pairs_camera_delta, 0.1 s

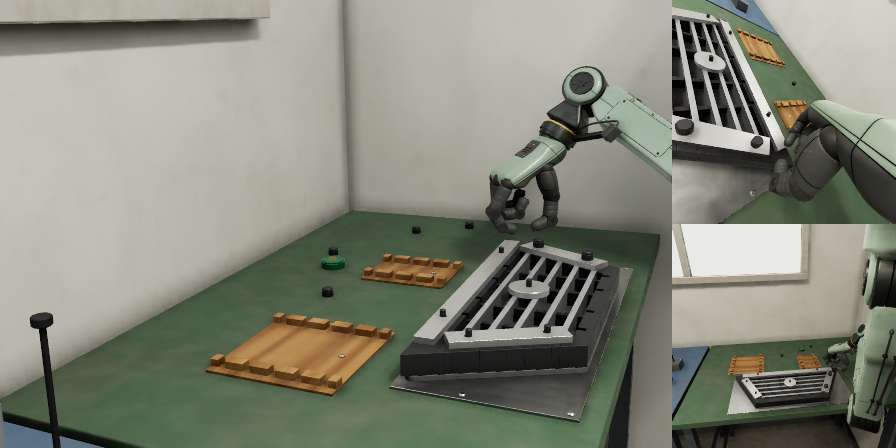R 319 16 1322, 4 97 24, -97 9 -20, 14, tips 22 33 129, 23 79 131, 8 52 90, -13 48 80. Base. Camera 417, -4 -97 -25

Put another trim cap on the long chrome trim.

position x=-18 y=-8 z=+58 rotation rx=+0.7 ry=+6.8 rz=+1.7 grip=+1 thumb thumb_x=+0 thumb_y=+0 thumb_z=+0 index index_x=+0 index_y=-1 index_z=+0 middle middle_x=+0 middle_y=+0 middle_z=-1 ring ring_x=+0 ring_y=+0 ring_z=+0 | base forward=+0 left=+0 turn_left=+0.0
